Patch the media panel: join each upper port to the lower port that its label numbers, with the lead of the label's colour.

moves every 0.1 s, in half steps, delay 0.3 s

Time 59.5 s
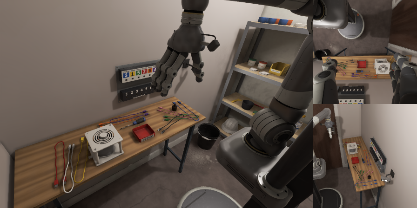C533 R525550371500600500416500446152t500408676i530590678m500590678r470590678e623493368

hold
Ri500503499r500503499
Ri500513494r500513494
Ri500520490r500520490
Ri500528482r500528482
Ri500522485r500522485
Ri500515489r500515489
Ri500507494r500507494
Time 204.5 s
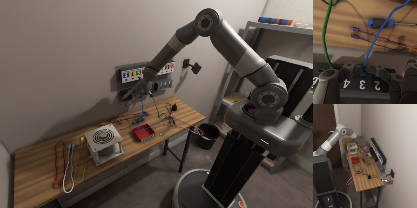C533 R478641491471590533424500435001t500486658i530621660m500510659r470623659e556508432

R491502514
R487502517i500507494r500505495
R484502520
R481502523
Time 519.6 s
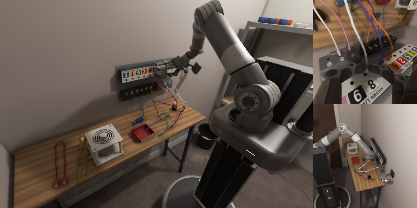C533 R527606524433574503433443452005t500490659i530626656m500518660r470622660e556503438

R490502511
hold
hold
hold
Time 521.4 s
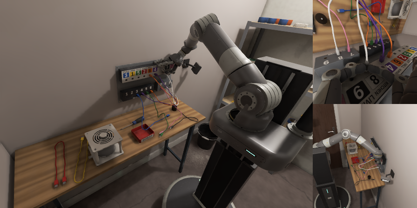C533 R524605530439578485434440454000t500493657i530626656m500513657r470621660e560515448

hold
hold
hold
R511494487t500484502i500499501m500507504r500504496
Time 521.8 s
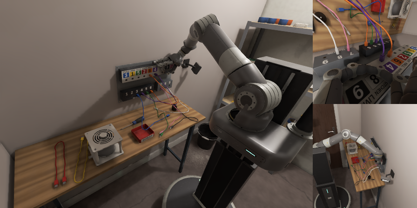C533 R523605530439578485434440454000t500494656i530626656m500512656r470622659e560515449

R520488473m500508504
R525482467
R530480464
R535476464
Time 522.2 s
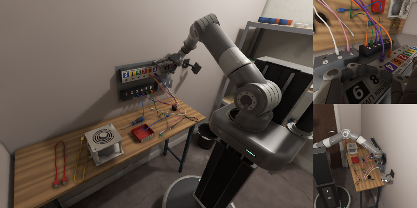C533 R524605529439578485434440454000t500493656i530626656m500512656r470623659e560514448

R533474463498498499500
R527476467
R522482474t500501500m500499500
R514490486
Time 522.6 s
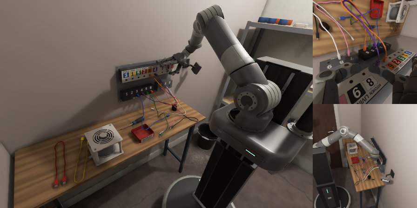C533 R531600521439578486434440454017t500479658i530625656m500519660r470623659e561505442

hold
hold
hold
R513514494508488496500
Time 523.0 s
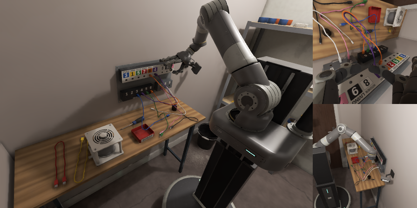C533 R535596516439578485434440454017t500479658i530625656m500519660r470623659e562500438

R526530488515476493500
R534546483522464491500
R542556479528454489500
R545560476530450488500e462518492
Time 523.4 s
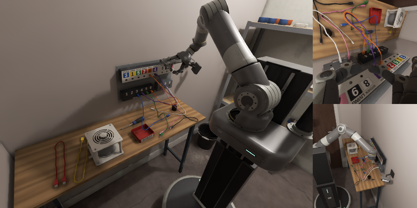C533 R537598515441579484436442450016t500480658i530625656m500519660r470623659e561500438

R547558477532448488500
R545558476529448490500
R544556478528448489500
R544556480526446488500
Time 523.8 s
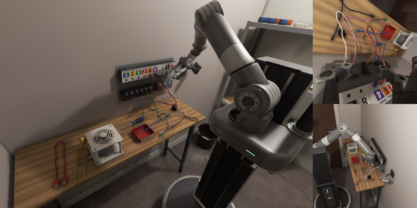C533 R546609511453586483453459422016t500480658i530625656m500519660r470623659e556504438

R542556479524444487500
R542554479519444488500
R542552479517444487500
R541552481517442487500
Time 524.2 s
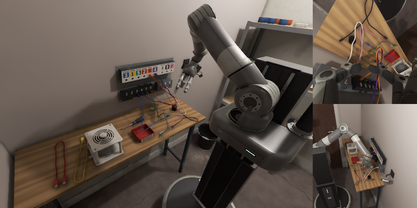C533 R556622506466593486488481403016t500480658i530625656m500519660r470623659e549508437

R539550480516442487500
R539552480514442486500
R539552482512442485500
R539548482510442484500
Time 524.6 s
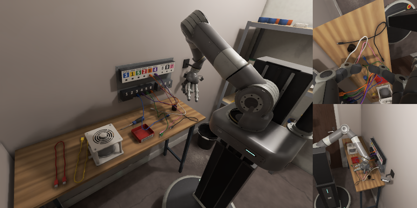C533 R566635502480597488530494405016t500480658i530625656m500519660r470623659e542514436

R537550482509442486500
R529558485509444486500
R521566491507452488500
R503570499505470491500e474556501
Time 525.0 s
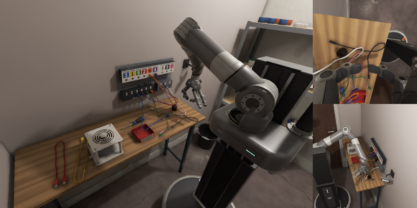C533 R575646498495599491569497427016t500480658i530625656m500519660r470623659e536521435

R484568509503488497500
R474562512
R474554514
R478546513
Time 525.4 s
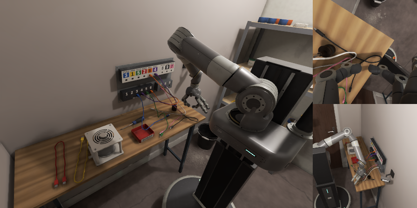C533 R580660496505600496589493455016t500480658i530625656m500519660r470623659e530531435

R482540508
R490534505
R497528503
R500516500
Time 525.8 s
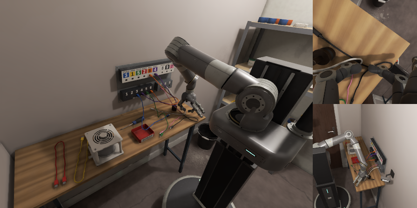C533 R574673499506600496590493456016t500480658i530625656m500519660r470623659e529541437

Rt500499500
hold
hold
hold
